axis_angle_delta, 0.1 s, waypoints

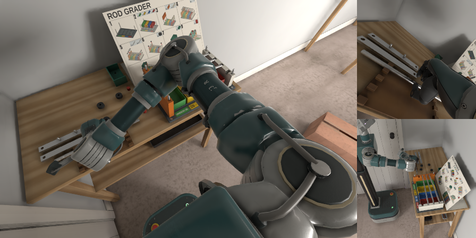R 481 86 22, 23 0 -97, 97 0 23, 8, tips 17 30 107, 18 64 107, 7 43 74, -10 40 66, -21 40 59. Base. Head -32 59. Camera 111 -38 563, 44 -28 -85, -53 -85 0

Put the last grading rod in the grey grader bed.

position: 0.0 0.0 -0.2; gripper: 0.8; thumb: 0.0 0.1 0.0; index: 0.0 0.0 0.0; middle: 0.0 0.0 0.0; ring: 0.0 0.0 0.0; little: 0.0 0.0 0.0
base: 0.0 0.0 0.0
